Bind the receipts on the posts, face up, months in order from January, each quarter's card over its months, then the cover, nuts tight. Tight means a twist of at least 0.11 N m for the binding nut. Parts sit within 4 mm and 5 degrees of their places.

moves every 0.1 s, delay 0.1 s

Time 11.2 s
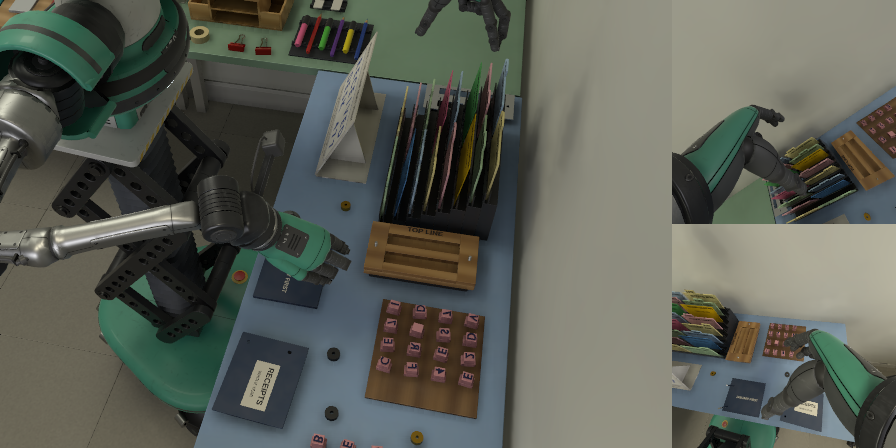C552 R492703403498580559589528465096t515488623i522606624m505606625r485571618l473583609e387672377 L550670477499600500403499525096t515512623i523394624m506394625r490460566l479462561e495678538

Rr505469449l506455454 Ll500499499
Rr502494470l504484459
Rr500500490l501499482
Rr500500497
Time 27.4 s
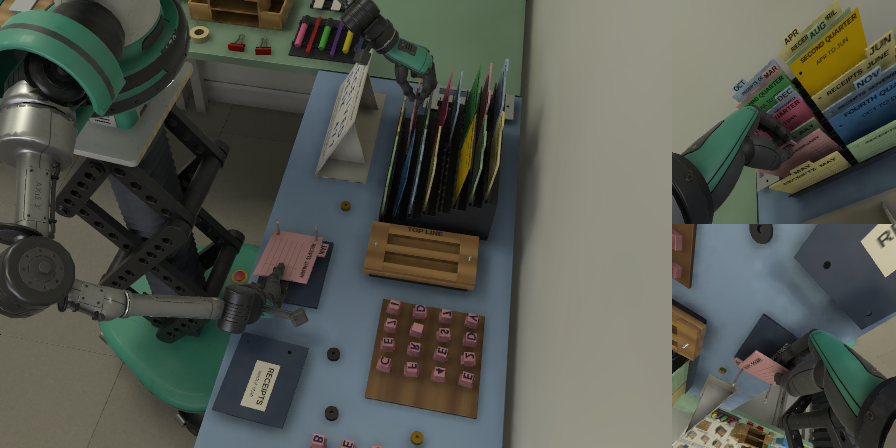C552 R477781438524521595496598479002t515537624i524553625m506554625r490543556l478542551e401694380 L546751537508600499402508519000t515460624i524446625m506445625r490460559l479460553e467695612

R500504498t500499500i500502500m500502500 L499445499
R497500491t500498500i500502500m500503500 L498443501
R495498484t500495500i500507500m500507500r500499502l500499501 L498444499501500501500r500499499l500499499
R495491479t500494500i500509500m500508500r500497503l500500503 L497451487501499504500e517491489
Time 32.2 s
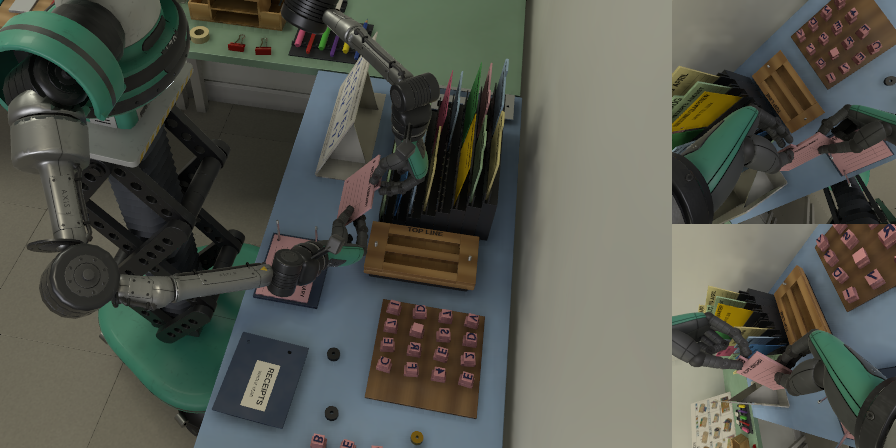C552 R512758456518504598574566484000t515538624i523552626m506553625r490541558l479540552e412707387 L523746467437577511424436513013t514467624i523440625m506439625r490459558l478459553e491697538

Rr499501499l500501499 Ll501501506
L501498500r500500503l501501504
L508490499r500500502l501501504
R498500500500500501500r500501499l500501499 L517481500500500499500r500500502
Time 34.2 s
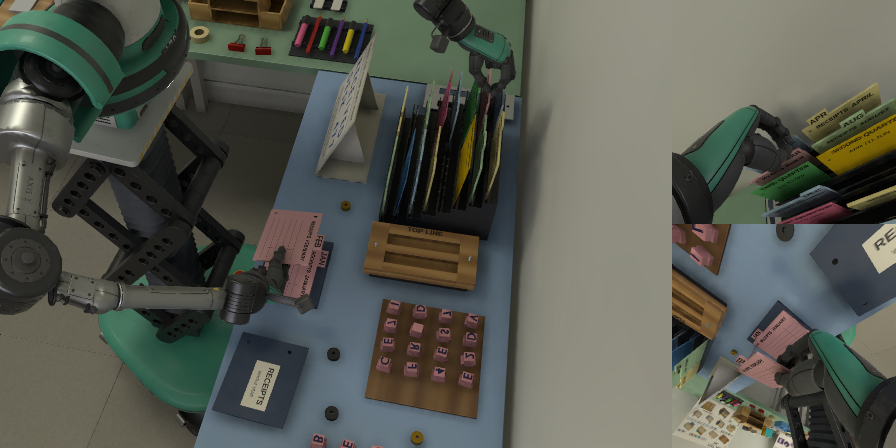C552 R477767437521514597498599486000t515538624i523552626m506553625r490542556l478542551e399688378 L580733519516599497403516519000t516458622i523443624m506443624r490460563l479461557e488695585

Lr500500502
L500500500i500499500r500500501l500500501
hold
R500499500
hold
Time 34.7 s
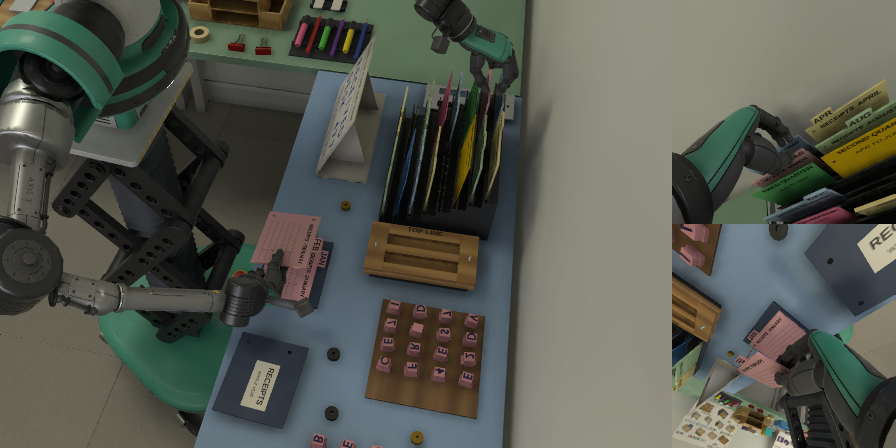C552 R477767437520514597497599486000t515538624i523552626m506553625r490542556l478542551e399688378 L581733519516599497403517520011t515466624i524440626m506440625r490460566l479461560e488695585

hold
R499503499501502502500 L499506500499500497500
R499506499502504504500 L498511500499500494500
R499507499 L497514500499500495500
R500506500 L498511500t500497500i500503500m500503500
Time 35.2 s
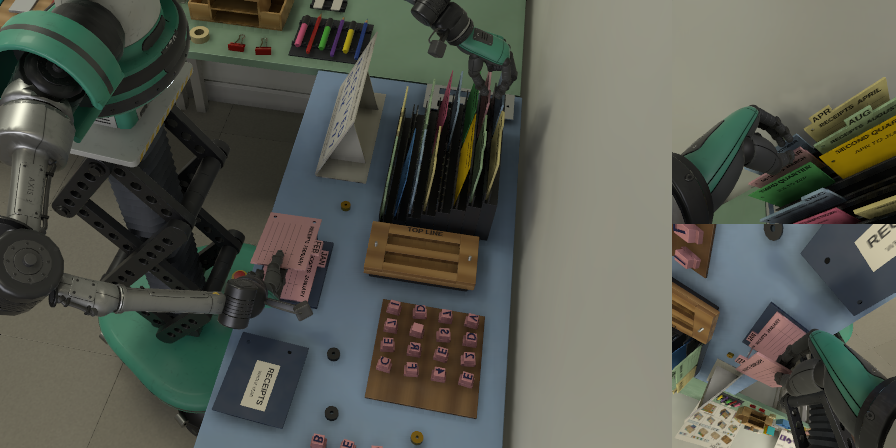C552 R477769437523513596493599488000t515538624i523552626m506553625r490542556l478542551e399688379 L580736519521598496404522519011t515466624i524440626m506440625r490460566l479461560e486697587

R500507500500500501500 L498510500t500495500i500505500m500505500
R500508500 L497508501i500506500m500505500
R500510500i499494498r500501499 L497506501t500496500i500506500m500506500e499499503
R500510500 L497504500t500501500i500505500m500506500
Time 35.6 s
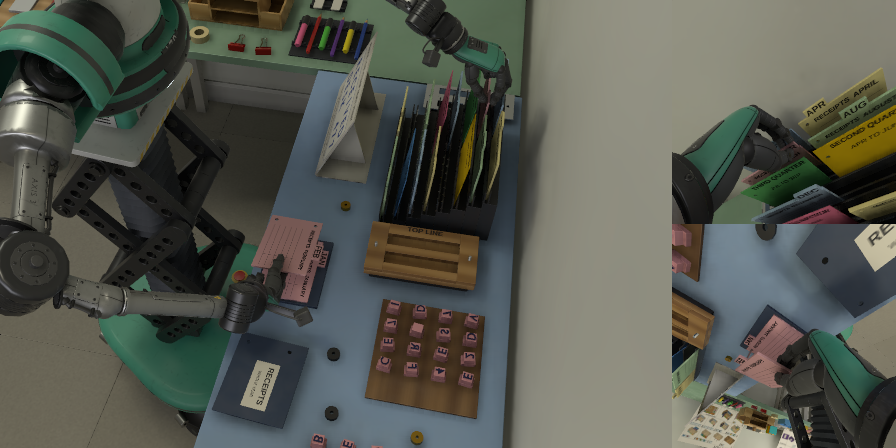C552 R477772437523513596492599488000t515538624i523552626m506553625r490542556l478542551e401690379 L580740519522597496405523519002t515462624i524445626m506444626r490460566l479461560e486698588

R499507501 L499502500t500496499i499503499m500502499
L499502500t501490496i499504497m499502497r500499498l500499498
R500500500 Lt502485495i498504497m499503497r500500497l501500497
Lr500500497l501499497
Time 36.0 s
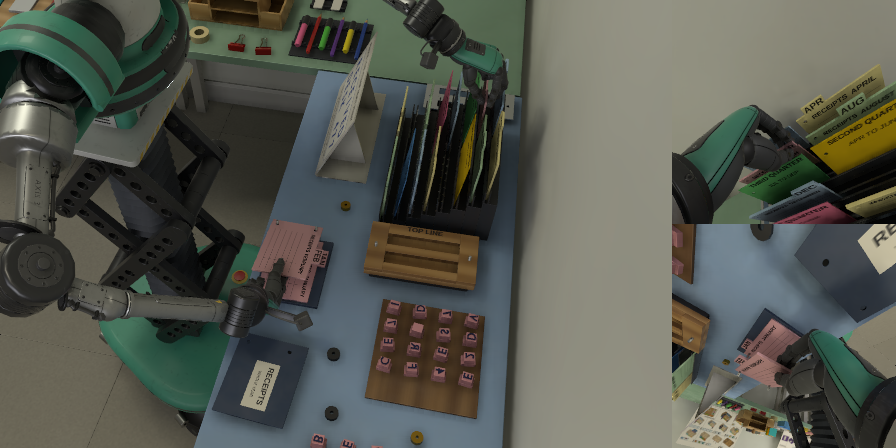C552 R477775437523514596492599488000t515538624i524552626m506553625r490543556l478542550e402691379 L579741519522597496405523519000t515461624i524446625m506446625r490460565l478461558e486698588

R500501500499500500500 L500499500500500501500t502489496i498507497m500506497r500500497l501499497
R501507501497500500500 L501493500500500504500r500500497
R501514502494500501500t501510497i499496498m499496498e508501501 L502485500501500507500r500500497l500500498
R501517502493500501500t500503499i500498499m500499499e510501501 L503472500503500511500
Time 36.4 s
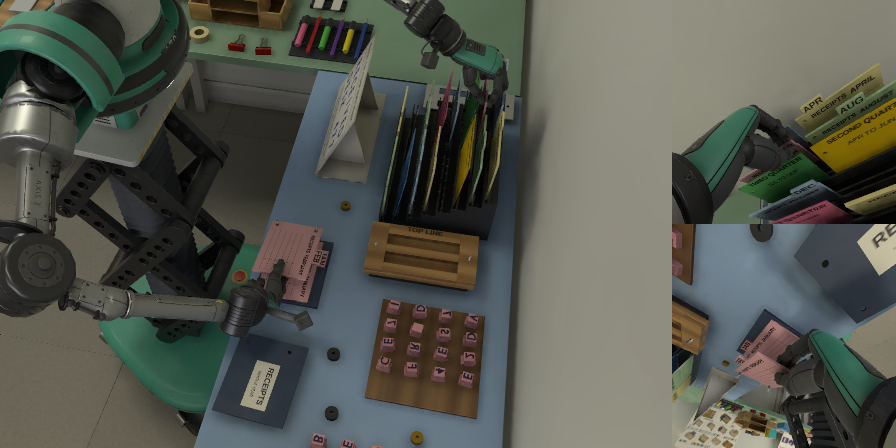C552 R477777437523516596492599485000t515538624i524552626m506553625r490543556l478542550e403692380 L579739519519598496404519519000t515460624i523446625m507446625r490460561l479460555e487696587

R500515502493500501500t500499500i500501500m500501500 L502462500503500514500i499506498r500499497l500500498
R500509502t500498500i500501500m500501500 L501451500502500510500
R500503500t500498500i499502500m500502500 L499445500r500499498l500499498
R498500492t500498500i500502500m500502500 L498443501501500501500
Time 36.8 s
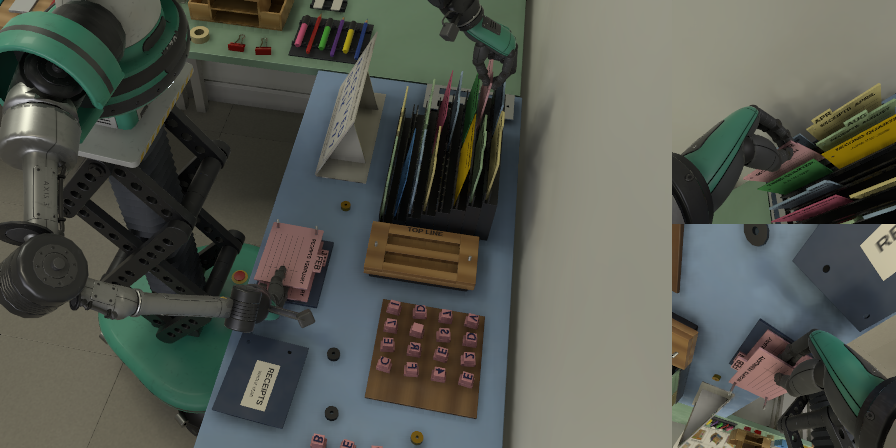C552 R478782437523524594491597478003t515536624i524554626m506555625r490543556l478542550e405692380 L579723519504600499402504520000t515461624i524446625m507446625r490459558l479460553e492688582

R495498483t500495500i500507500m500506500r500499501l500499501 L497444499r499499499e506474495
R496490477499500499500t500493500i500509500m500508500r500499502l501497503 L491451490501500503500
R499481480500499497500t500496500r500499505l500499504 L482461480501500507500
R509479492501498491500r500499504l500499503 L473479468502500511500r500499499l500499499
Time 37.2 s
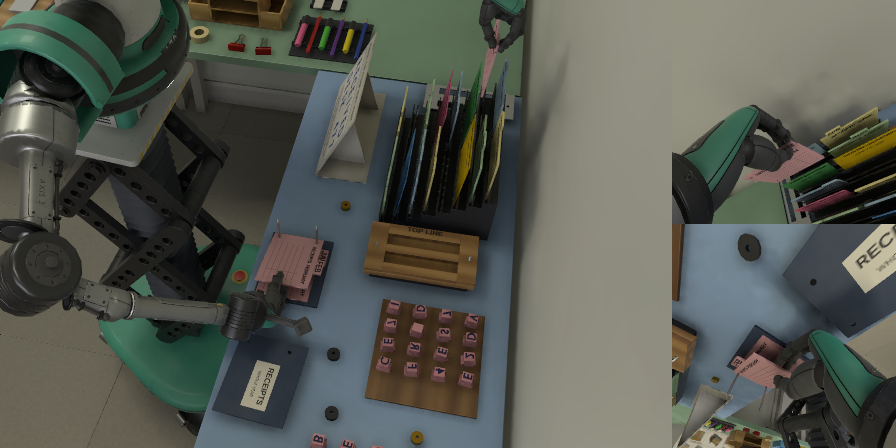C552 R476780431523524594492597477017t514531624i524562626m506562625r490542557l478540552e401689379 L576702517501600500402501520000t515461624i524446625m507446625r490458557l478459552e494679578

R519483504501497484500t501500500r500499506l501499505 L468492462503499512500
R524486511501497481500r500499505l501499504 L465500458503499513500
R525486512501497480500r500499504l501500504 L465500458502499514500
R525487511501497481500r500500502l500500502 L465501458502500514500
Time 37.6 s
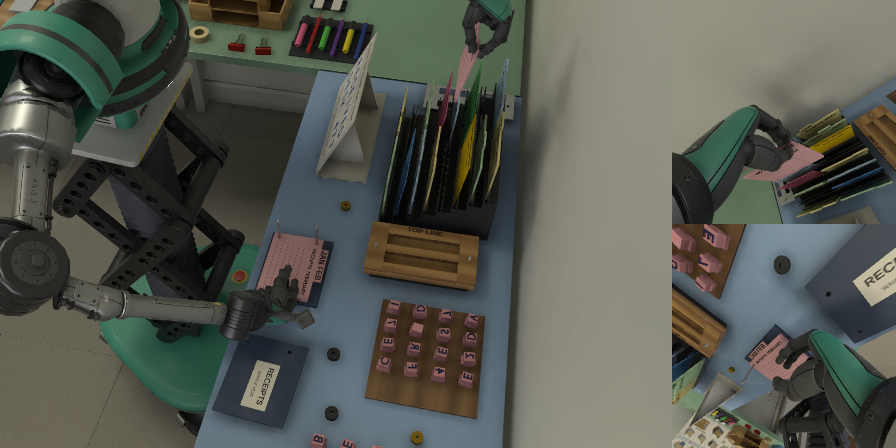C552 R484772432524518595514597479019t515530624i524564626m506564625r490540564l479539558e401690379 L562699501484599503403483519000t515461624i524446625m507446625r490458556l478458551e497676566

R525488511501497481500 L464503458503500514500
R524487511501497481500r500500501 L465509459503499514500e501496464
R524487511501497480500 L467517461503499513500e499501467
R525487511501497480500 L471528465502500511500e498507473
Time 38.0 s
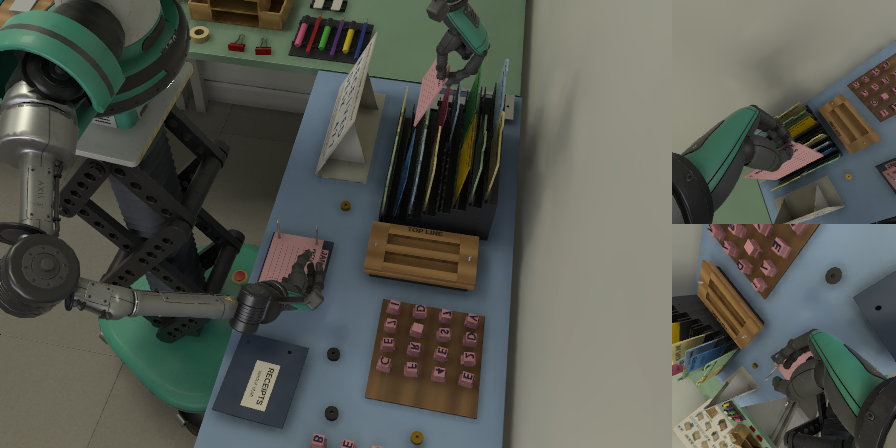C552 R494767437522511597541589481019t515530624i524564626m506564625r490540566l479539559e404694380 L547701484465593506408464517000t515461624i524447625m507446625r490458556l478458551e497675552

R525487512501497481500 L473537469502500510500e497508480
R525487512501497481500 L477543473501500509500e497511482
R524488512501497481500 L478545475501499509500e495517482
R521490509501498483500 L479546475501499508500e494519479
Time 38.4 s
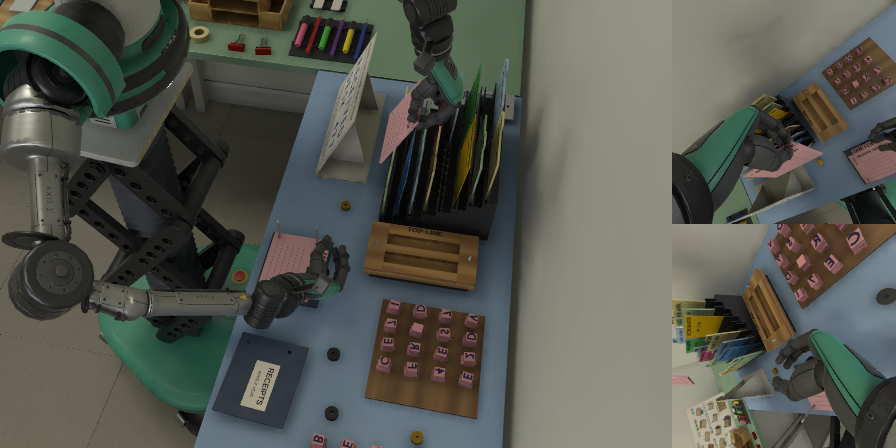C552 R504761441519504598564575485019t515530624i524564626m506564625r490540566l479539559e407702384 L536716472452587508414451515000t515461624i523447625m507446625r490458556l478458551e496680543

R516491507500499487500 L479545475501500508500
R509494504500499493500 L479545475501500508500
R504497502500500497500 L479545476502500508500
L482538480501500506500
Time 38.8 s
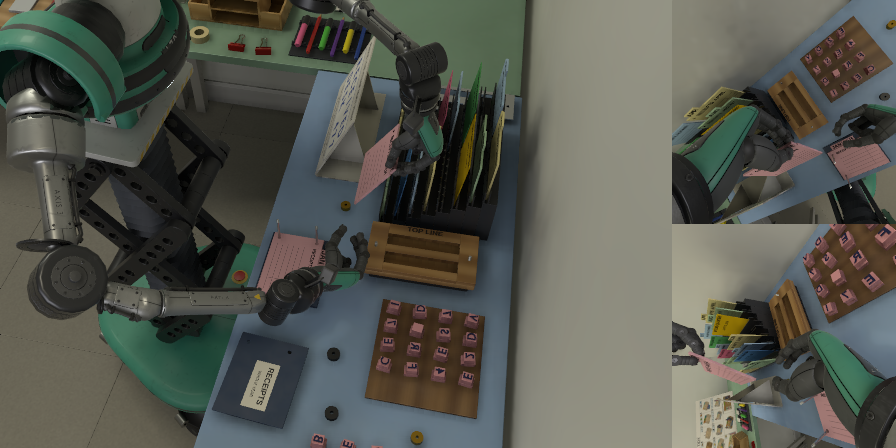C552 R510758444517501599576564487019t515530624i524564626m506564625r490540566l479539559e409706386 L527735461441580510421441514000t515461624i523447625m507446625r490458556l478458551e492688533

L486529484501499504500e492504483
L492517491500499502500e498497490
L498507497500500501500e499495496
L500501500
